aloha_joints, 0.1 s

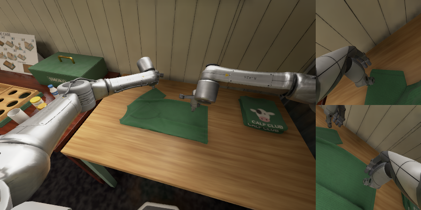R joints 75 50 -77 105 -134 76 -94, 633 -123 81, 3 -1 -100, 99 -13 3, 17, tips 16 34 135, 25 67 135, 7 68 135, -11 68 131. L joints 67 31 -69 69 43 -55 54, 840 114 52, 3 0 -100, -99 13 -3, 40, tips 14 -23 134, 25 -79 135, 6 -79 135, -11 -79 132. Torso joints 692. Base. Head 7 46. Camera 137 9 592, 69 8 -72, 12 -99 0
[1.164, 0.549, -1.209, 1.210, 0.758, -0.958, 0.949, 0.38, 0.014, -0.023, 0.134, 0.025, -0.079, 0.135, 0.006, -0.079, 0.135, -0.011, -0.079, 0.132, 1.317, 0.874, -1.343, 1.837, -2.345, 1.326, -1.645, 0.16, 0.016, 0.034, 0.135, 0.025, 0.067, 0.135, 0.007, 0.068, 0.135, -0.011, 0.068, 0.131, 0.692, 0.000, 0.000, 0.000, 0.120, 0.799]

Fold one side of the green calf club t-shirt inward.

[1.164, 0.549, -1.209, 1.210, 0.759, -0.958, 0.948, 0.38, 0.014, -0.022, 0.134, 0.025, -0.079, 0.135, 0.006, -0.078, 0.135, -0.012, -0.079, 0.132, 1.301, 0.926, -1.344, 1.779, -2.331, 1.240, -1.718, 0.22, 0.015, 0.030, 0.135, 0.025, 0.071, 0.135, 0.007, 0.072, 0.135, -0.012, 0.072, 0.131, 0.692, 0.000, 0.000, 0.000, 0.119, 0.799]
